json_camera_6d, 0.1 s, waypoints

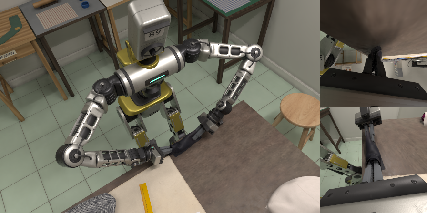R 52 209 1283, 84 -7 53, 48 53 -70, 5. L 171 150 1322, -66 71 24, 30 55 -78, 9. Base. Camera 1952, -8 -61 -79
{"right": {"position": [0.052, 0.209, 1.283], "rotation": [0.233, -0.845, -0.481, 0.484, 0.530, -0.696], "gripper": 0.005}, "left": {"position": [0.171, 0.150, 1.322], "rotation": [0.685, 0.445, 0.576, 0.303, 0.545, -0.782], "gripper": 0.009}, "base": [0.000, 0.000, 0.000]}

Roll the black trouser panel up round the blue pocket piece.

{"right": {"position": [0.052, 0.209, 1.284], "rotation": [0.236, -0.844, -0.481, 0.484, 0.531, -0.695], "gripper": 0.000}, "left": {"position": [0.172, 0.150, 1.324], "rotation": [0.690, 0.436, 0.578, 0.306, 0.549, -0.778], "gripper": 0.005}, "base": [0.000, 0.000, 0.000]}
